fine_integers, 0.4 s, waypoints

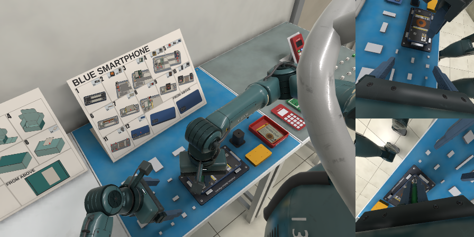R 346 -82 884, 0 0 -100, 75 66 0, 12. L 403 9 867, -16 -62 -76, -97 26 0, 100. Base. Camera 151 191 1525, 46 -48 -75, -77 -64 -7
34569,-8219,88417,12927,28630,13,1223,40279,927,86698,15416,-20054,5639,9986,0,0,0

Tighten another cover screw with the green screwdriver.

34666,-8237,88317,18008,25741,27,0,40294,922,86690,15420,-20045,5623,9986,8,-3,0
